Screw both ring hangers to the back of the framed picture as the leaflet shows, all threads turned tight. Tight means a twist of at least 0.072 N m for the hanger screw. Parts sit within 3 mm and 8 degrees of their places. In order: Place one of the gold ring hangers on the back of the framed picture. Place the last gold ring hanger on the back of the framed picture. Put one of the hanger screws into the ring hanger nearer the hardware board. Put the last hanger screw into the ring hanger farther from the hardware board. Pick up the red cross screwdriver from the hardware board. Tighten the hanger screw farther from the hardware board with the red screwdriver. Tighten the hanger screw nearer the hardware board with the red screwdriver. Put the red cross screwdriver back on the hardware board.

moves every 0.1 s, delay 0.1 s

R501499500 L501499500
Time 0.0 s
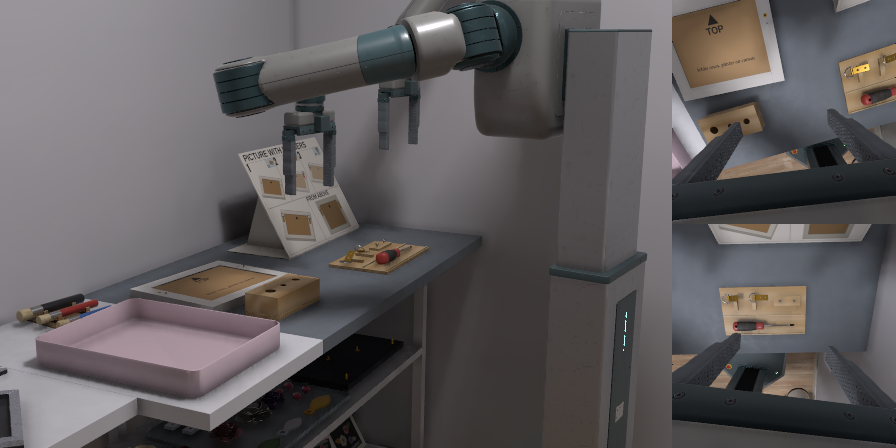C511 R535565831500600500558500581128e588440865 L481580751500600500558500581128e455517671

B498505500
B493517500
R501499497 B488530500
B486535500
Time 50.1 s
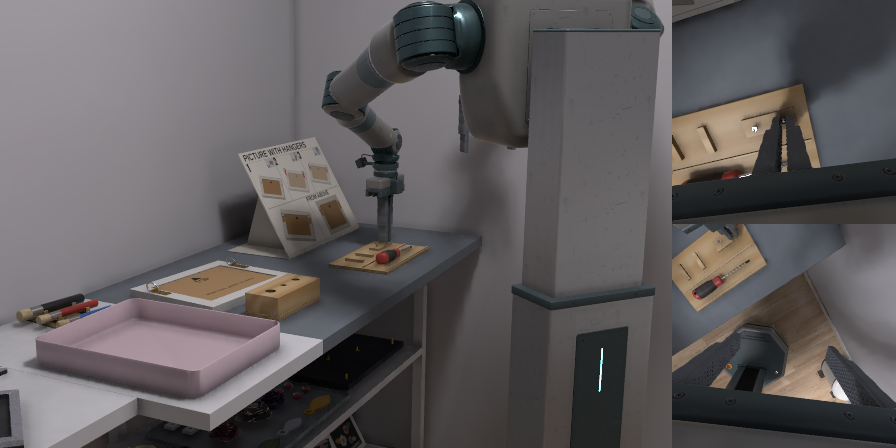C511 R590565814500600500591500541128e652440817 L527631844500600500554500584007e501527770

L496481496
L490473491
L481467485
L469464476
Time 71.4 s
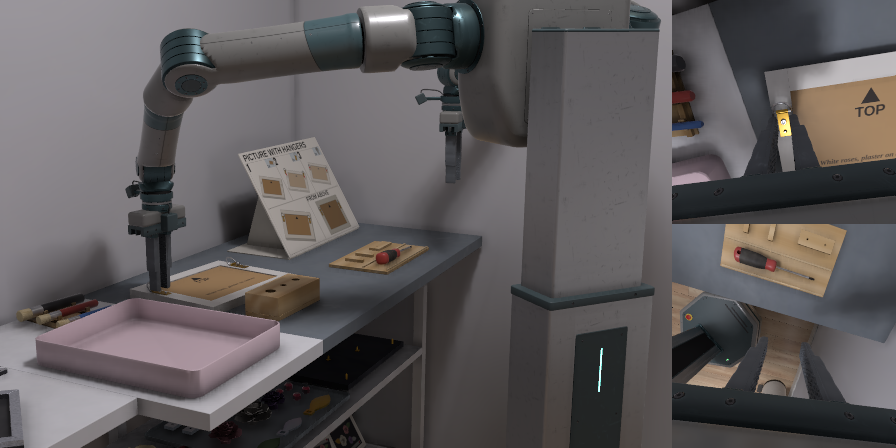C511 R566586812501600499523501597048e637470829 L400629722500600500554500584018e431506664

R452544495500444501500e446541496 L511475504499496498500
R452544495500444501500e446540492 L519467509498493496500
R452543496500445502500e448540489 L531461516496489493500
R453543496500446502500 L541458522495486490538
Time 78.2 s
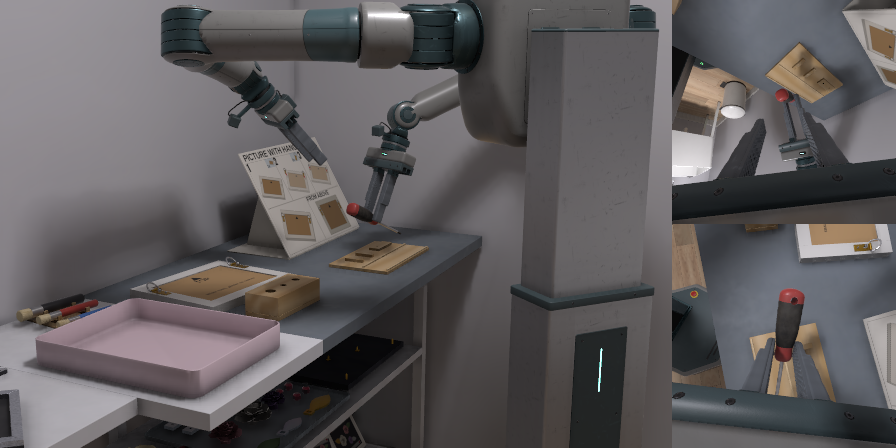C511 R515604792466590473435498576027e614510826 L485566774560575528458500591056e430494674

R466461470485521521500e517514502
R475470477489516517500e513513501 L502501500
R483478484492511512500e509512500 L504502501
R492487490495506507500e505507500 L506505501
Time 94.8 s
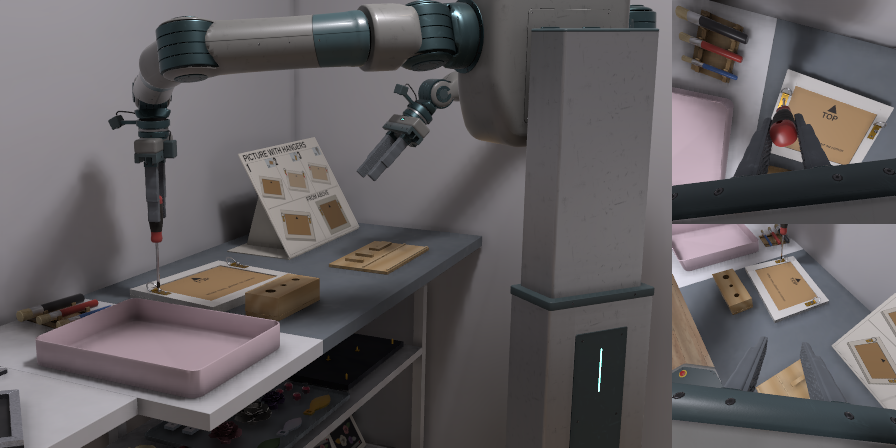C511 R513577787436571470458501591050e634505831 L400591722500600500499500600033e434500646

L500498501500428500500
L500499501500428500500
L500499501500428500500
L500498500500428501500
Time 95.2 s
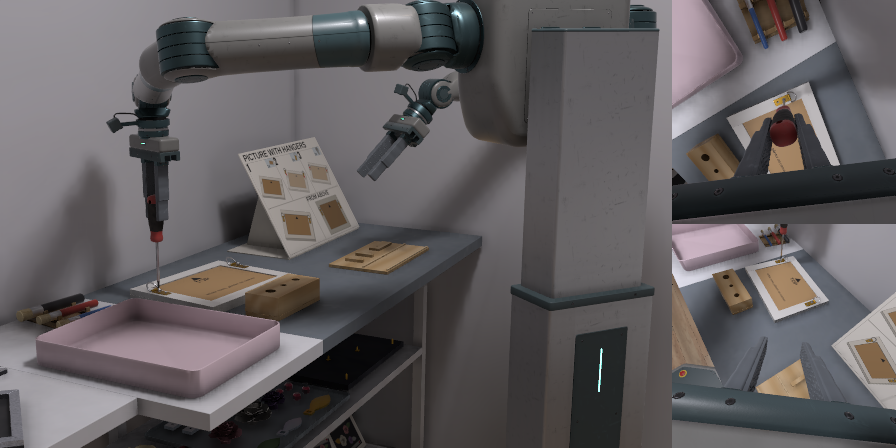C511 R513577787436571470458501591050e634505831 L400591722500600500419500558033e434500647

L500498500500428501500e498499504
L500498499500428501500
L499498499501428501500
L499498499500427500500
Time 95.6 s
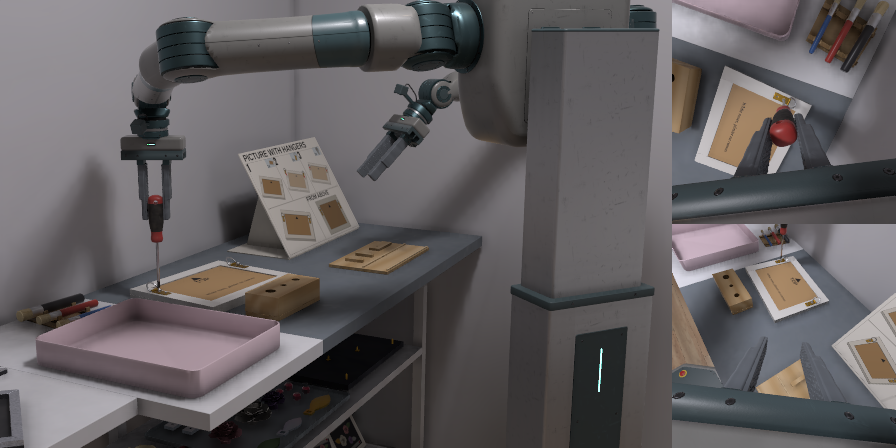C511 R513577786436571470458501591050e634505831 L400591722500600500401500488033e434500647

L500498498500427500500
L501498498500427500500
L501498498500428501500
L501498498500428500500
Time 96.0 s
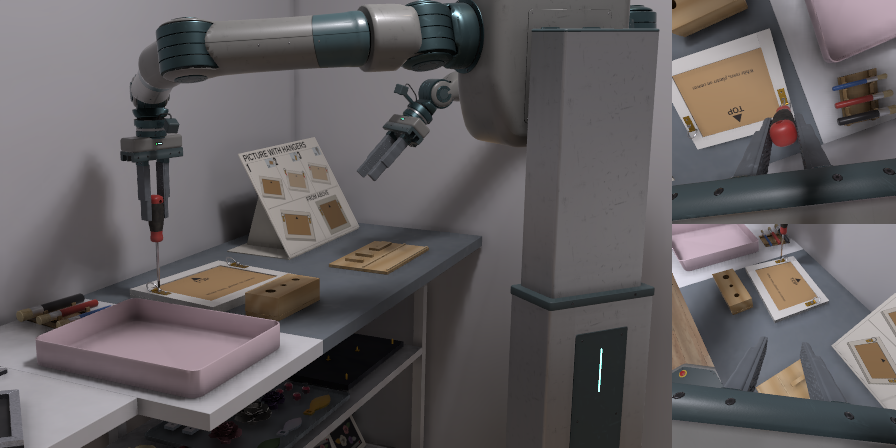C511 R513577787436571470458501591050e634505831 L399591722500600500453500412033e434500647

L501498498500428500500
L501499497500427500500
L502499497500427500500
L503499498500428500500e498498503
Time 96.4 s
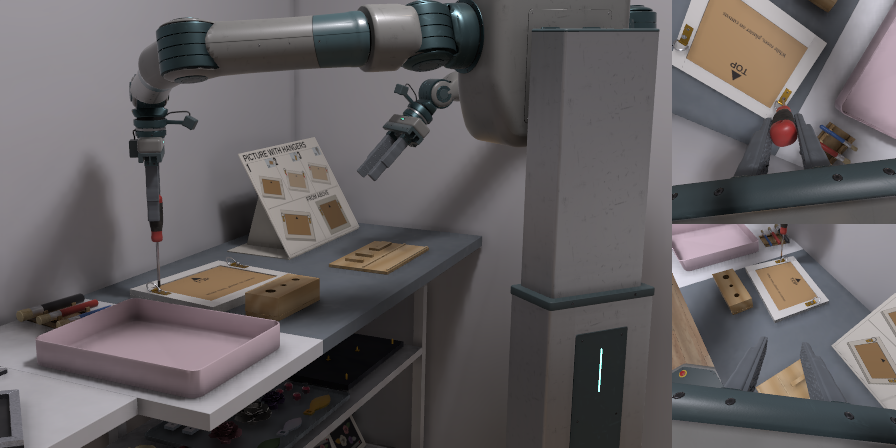C511 R513577787436571470458501591050e634505831 L399591721500600500535500406033e434500646

L503498498500428500500
L503497499500428500500
L503499499500434500500
L503505499500456500500
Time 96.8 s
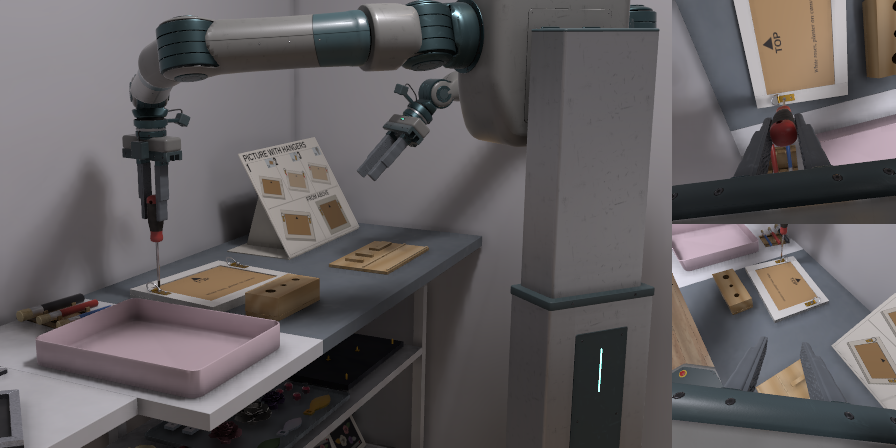C511 R513577787436571470458501591050e634505831 L399590721500600500593500464033e434499646

L502508499500485500500
L501506500500521500500
L500503500500548500500
L500503500500564500500
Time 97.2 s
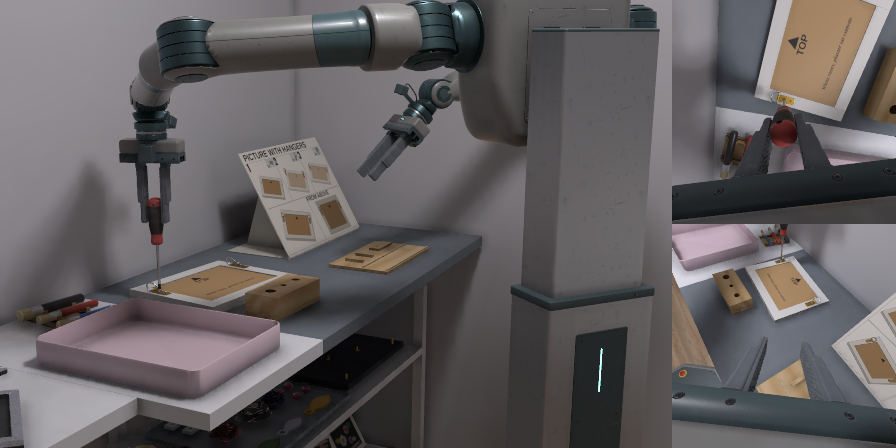C511 R513577786436571470458501591050e634505831 L400592721500600500598500482033e434500646

L500503500500570500500
L500503501500573500500
L500503501500573500500
L501503501500573500500
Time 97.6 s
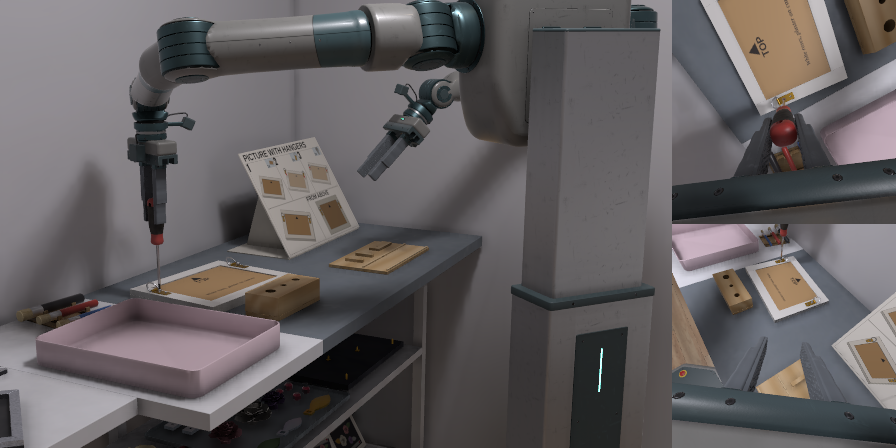C511 R513577787436571470458501591050e634505831 L399592721500600500559500419033e434500647

L501503500500573500500
L502503500500574500500e498498504
L502503500500574500500
L502503500500573500500
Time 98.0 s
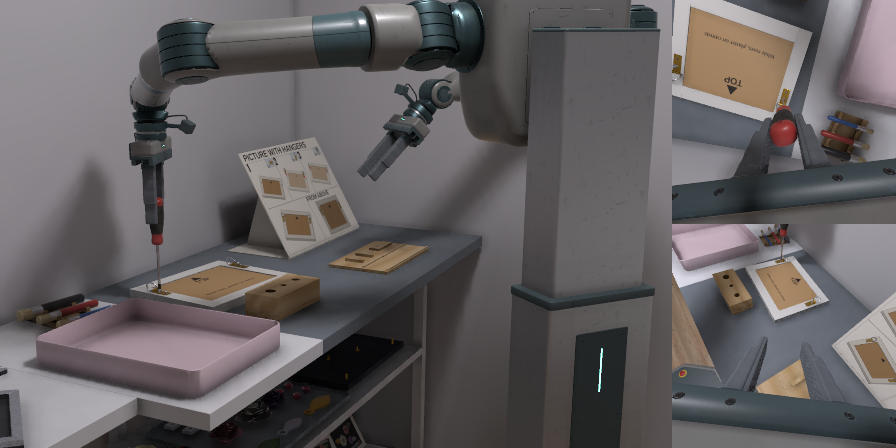C511 R513577787436571470458501591050e634505831 L399592722500600500478500402033e434500648

L502503499500573500500
L502503499500573500500
L502503499500573500500
L502503498500573501500
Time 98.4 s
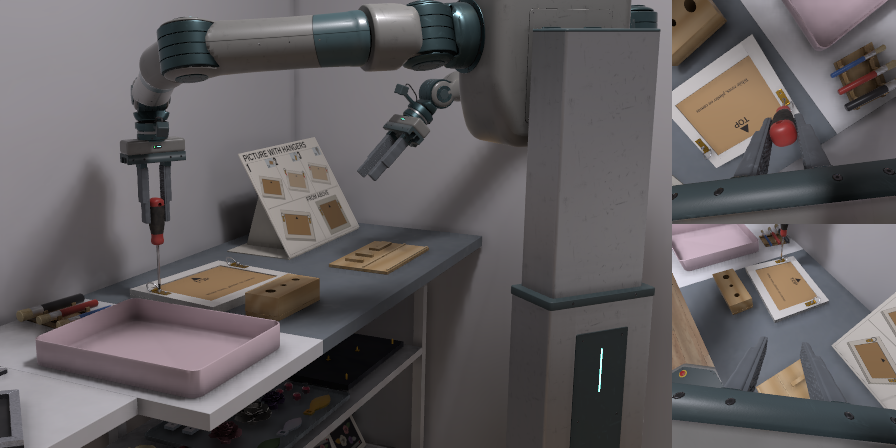C511 R513577787436571470458501591050e634505831 L400592723500600500412500452033e433500648

L503503498500574501500
L502503498501574501500
L502503498500573500500
L501503498500573500500
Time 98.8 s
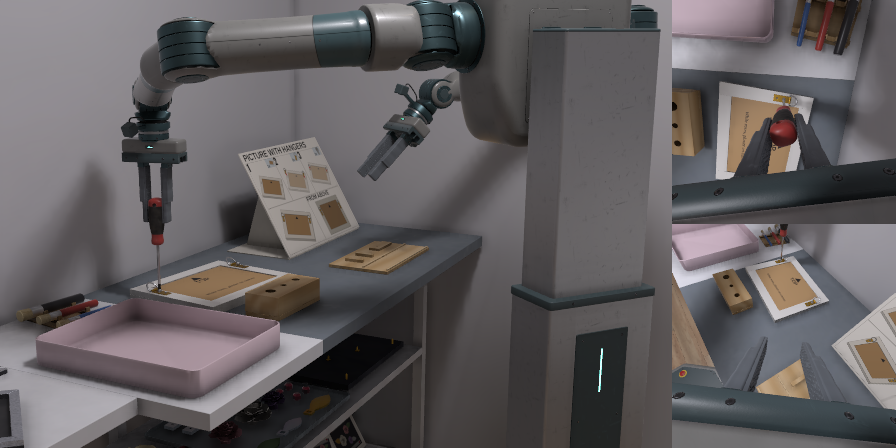C511 R513577786436571470458501591050e634505831 L400592722500600500406500534033e434500648

L501503498500573501500
L501503497501574501500
L501503497501574501500
L501502497501568501500
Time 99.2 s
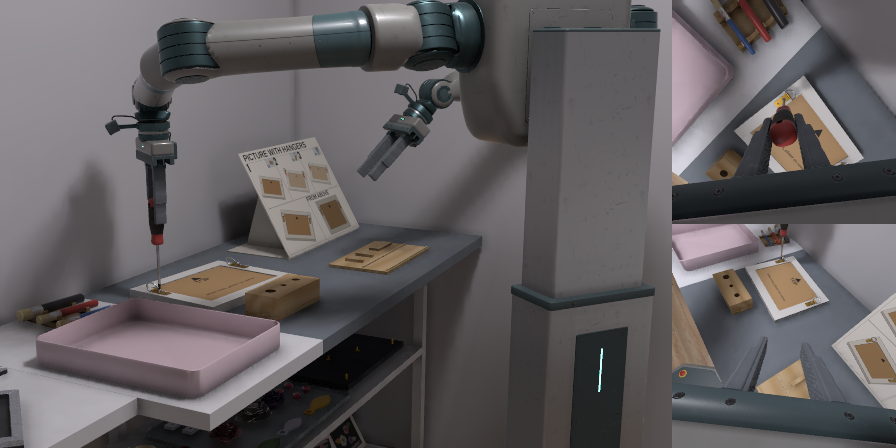C511 R513577786436571470458501591050e634505831 L401592722501600500463500593033e434500647

L501498498500549501500
L501494499500522501500
L501493500500486501500
L501493501500456501500e498497503
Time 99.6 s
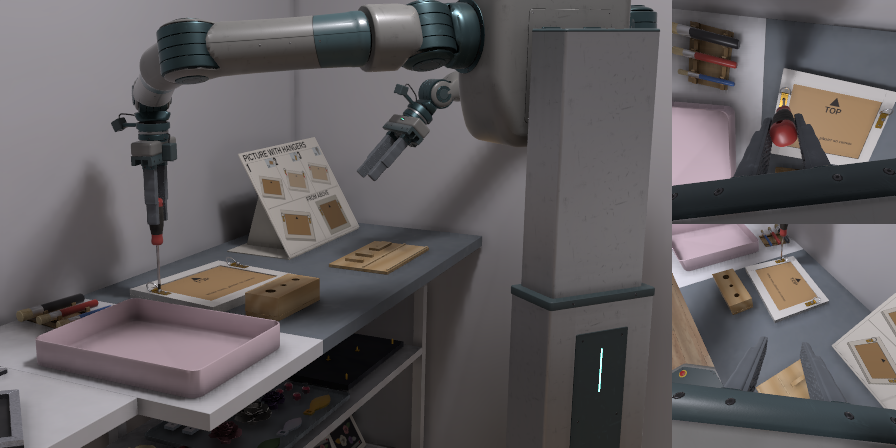C511 R513578786436571470458501591050e634505831 L401592721501600500523500597033e434500647

L502495501500437501500e499498504
L501497501500430500500e499500505
L501498501501428500500
L500499501501428500500
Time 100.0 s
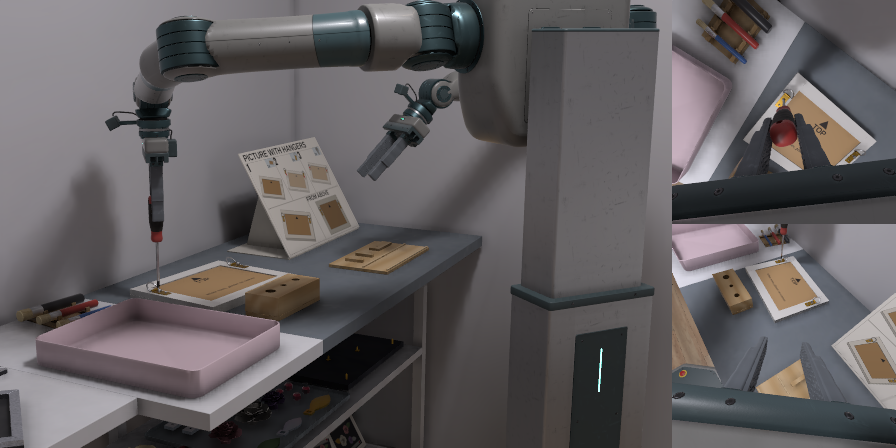C511 R513577786436571470458501591050e634505831 L401591722500600500463500593033e434499647

L500499501500428500500
L499498500500428500500
L500498500500427500500
L500498499500427500500
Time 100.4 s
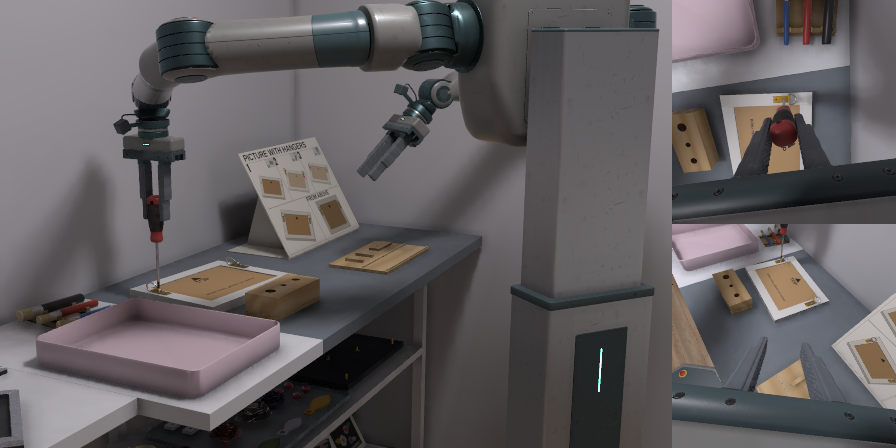C511 R513577787436571470458501591050e634505831 L400591722500600500403500524033e434500647

L500498499500427501500
L500498499500428501500e498499504
L500499499500428501500
L500498499500428500500
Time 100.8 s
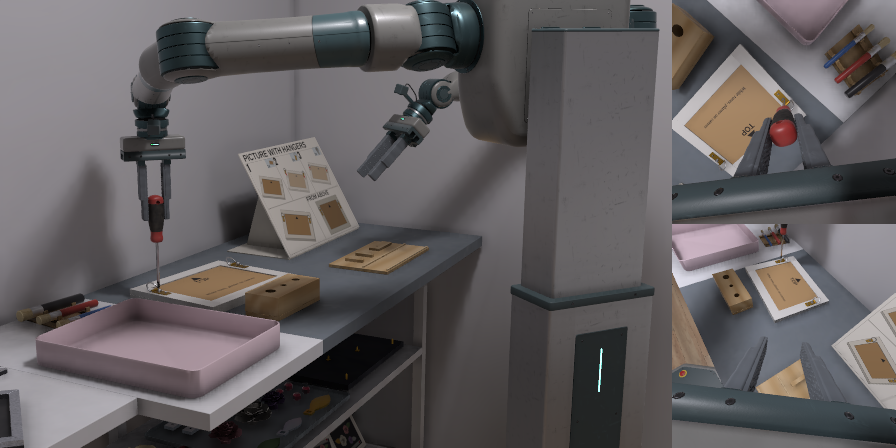C511 R513577786436571470458501591050e634505831 L399591722500600500418500443033e434500647

L500498498500427500500
L501499497500427500500
L501499497500428500500
L501498497500428500500
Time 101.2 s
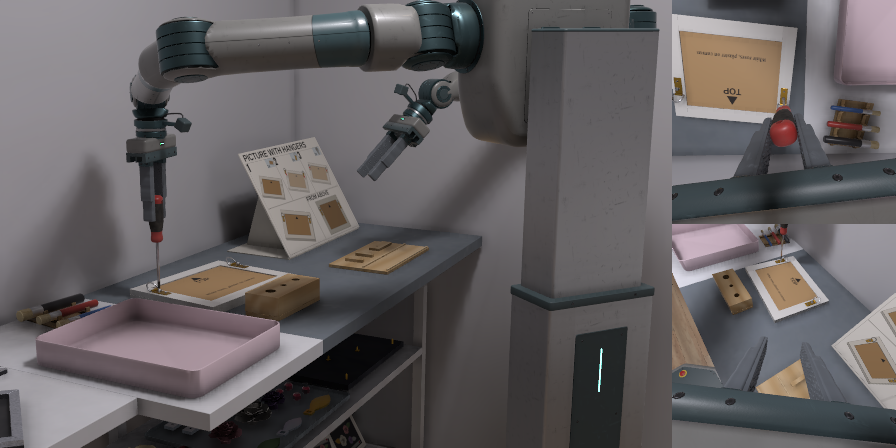C511 R513577787436571470458501591050e634505831 L399591722500600500489500401033e434500647

L502498498500428500500
L503498498500427500500
L503498498500427500500
L503498499500428500500
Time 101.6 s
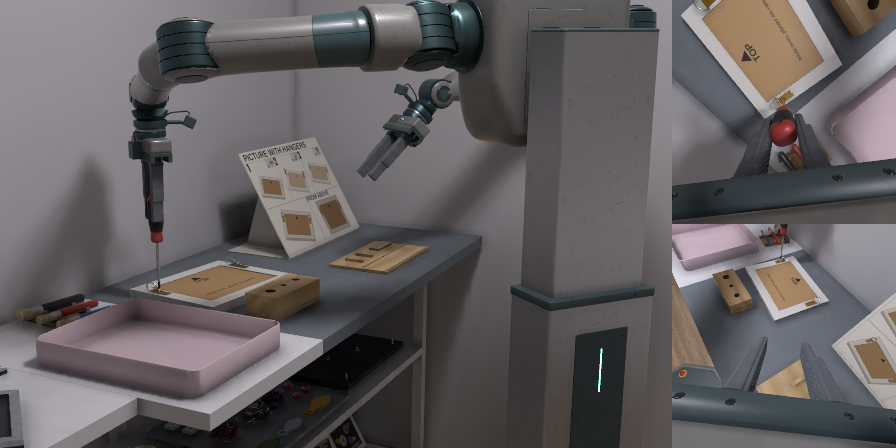C511 R513577786436571470458501591050e634505831 L399591721500600500559500420033e434500646

L503499499500432500500
L503499499500451500500
L502498499
hold
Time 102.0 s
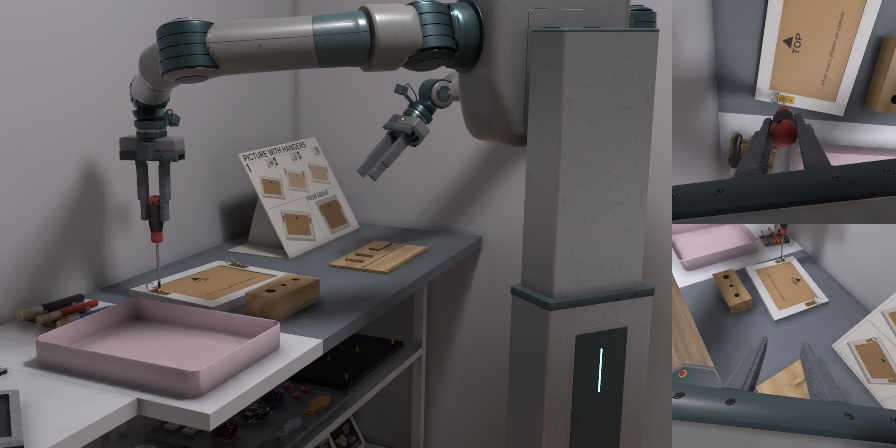C511 R513577787436571470458501591050e634505831 L400591721500600500599500484033e434500646

hold
L501498499500499500500
hold
hold
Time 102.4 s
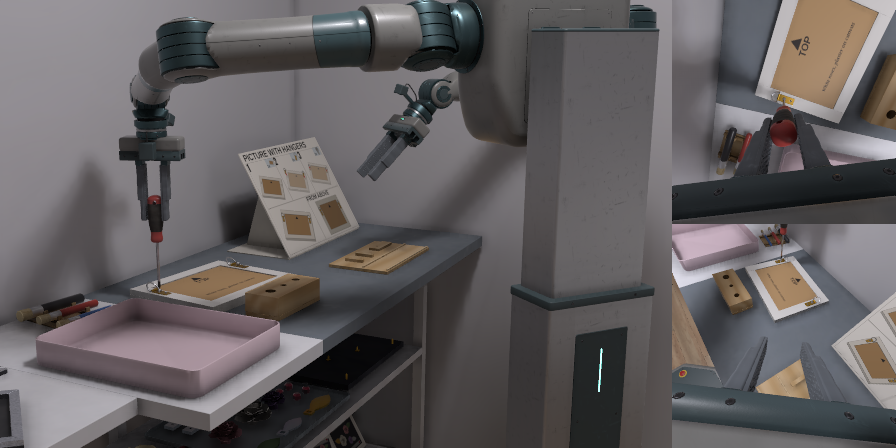C511 R513577787436571470458501591050e634505831 L400591721500600500600500493033e434500646

L502503500500503500500e498500505
L502508500500510500500e498500507
L502507500500529500500
L501504500500549501500
